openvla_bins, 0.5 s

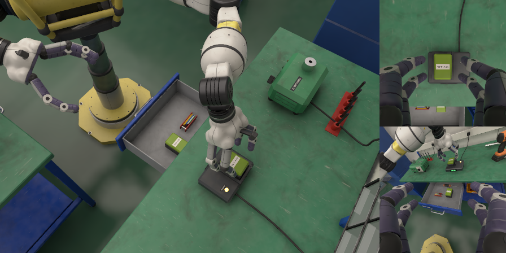R -378 -153 1031, 86 33 38, -29 94 -16, 168, tips 29 -99 235, 29 95 235, -29 95 235, -29 -95 235. L 170 111 1104, 28 64 72, -59 71 -40, 102, tips 29 64 235, 29 -63 235, -29 -64 235, -29 64 235. Camera 1327, 3 -47 -88

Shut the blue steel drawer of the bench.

158 120 215 128 93 161 167 128 140 128 128 113 128 128 113 128 128 142 128 116 72 95 128 128 128 129 128 128 128 128 128 128 128 128 128 128 128 128
